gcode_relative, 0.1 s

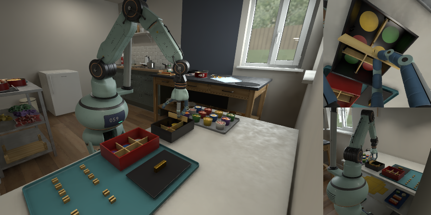R 414 176 878, -2 1 -100, 100 2 -1, 70, tips 0 -111 126, 8 5 146, -7 4 145. Base. Camera 882 -470 1194, -64 69 -33, 73 68 0

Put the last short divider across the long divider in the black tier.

G91 G1 X0.3 Y0.0 Z-5.4 A0.1 B0.2 C0.2 S54.9
